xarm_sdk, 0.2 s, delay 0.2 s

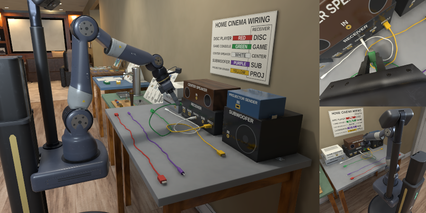R 529 -3 136, 47 -17 -87, -32 -95 1, 20. Base. Camera 31 -1000 420, 36 89 -26, 93 -38 -1
arm.set_servo_cartesian([529.4, -2.9, 136.0, 179.2, -30.1, -18.1])
arm.set_gripper_position(154)
base.move(0.0, 0.0, 0.0)

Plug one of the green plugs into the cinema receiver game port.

arm.set_servo_cartesian([556.2, 64.9, 76.5, 179.9, -30.1, -3.9])
arm.set_gripper_position(0)
